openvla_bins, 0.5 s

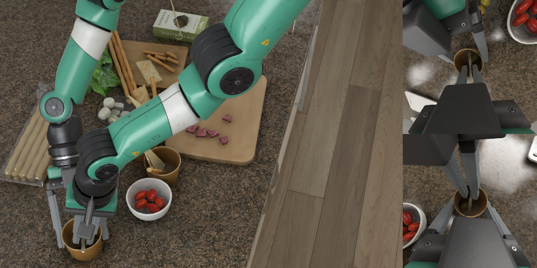R -217 188 1158, 15 98 10, -98 16 -15, 68. L -210 184 1129, -24 63 74, 97 12 22, 12. Base. Camera 1945, 1 -65 -76

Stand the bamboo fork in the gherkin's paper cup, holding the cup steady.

128 128 128 128 128 128 255 154 97 103 110 85 160 40 128 128 128
